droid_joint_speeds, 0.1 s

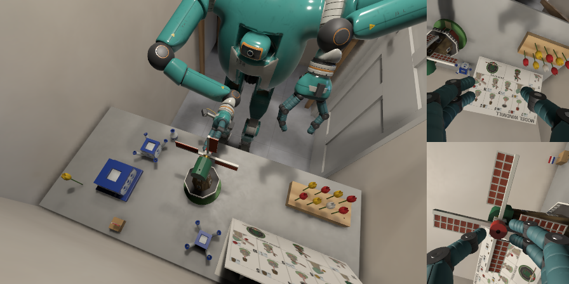R joints 83 31 -98 107 -22 -100 -84, 560 -28 207, 100 -1 9, 8 -28 -96, 31, tips 0 -25 145, 12 24 147, -12 24 146. L joints 146 73 -120 124 89 -61 1, 473 201 333, 55 6 -84, -23 97 -9, 63, tips 0 41 145, 12 -40 147, -12 -40 147. Torso joints 479. Base. Camera 850 64 832, -44 -13 -89, -34 94 3

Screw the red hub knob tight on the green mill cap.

[0.45, -0.11, -0.48, -0.02, 0.43, -0.12, -1.42, 0.75, 0.000, 0.000, 0.000, 0.000, 0.000, 0.000, 0.000, 0.000, 0.000, 0.00, 0.00, 0.00, -0.01, 0.00, 0.00, -0.01, 0.49, 0.000, 0.000, 0.000, 0.000, 0.000, 0.000, 0.000, 0.000, 0.000, -0.001, 0.000, 0.000, 0.00]
